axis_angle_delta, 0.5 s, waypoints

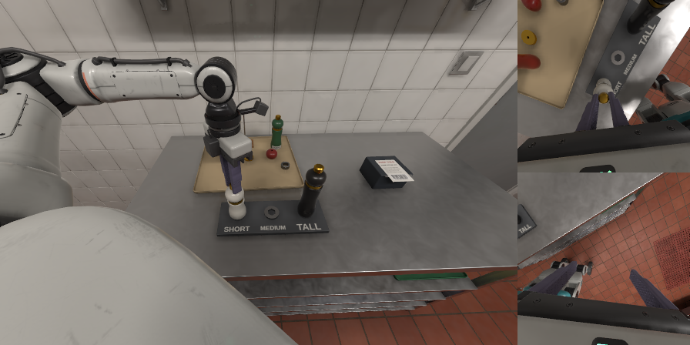R 396 -351 324, 0 0 -100, 0 -100 0, 128. L 358 292 157, 0 0 -100, -30 -96 0, 24. Base. Head 36 43. Camera 137 48 503, 59 43 -68, 59 -81 0

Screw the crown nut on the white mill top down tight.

right position: 0.0 0.0 0.1
left position: 0.0 0.0 0.0; rotation: 0.00 0.00 -1.00 19.7; gripper: 1.8
base: 0.0 0.0 0.0
